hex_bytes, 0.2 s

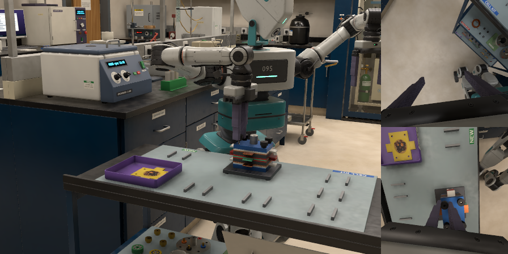R 163 386 1448, 0 100 0, 64 0 77, 23. L 715 265 1842, 0 100 0, -92 0 -40, 128. Base. Camera 521, 0 24 97, 100 -1 0

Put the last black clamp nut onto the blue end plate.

7FC80384F800800800E4B800800800800800800000800800800
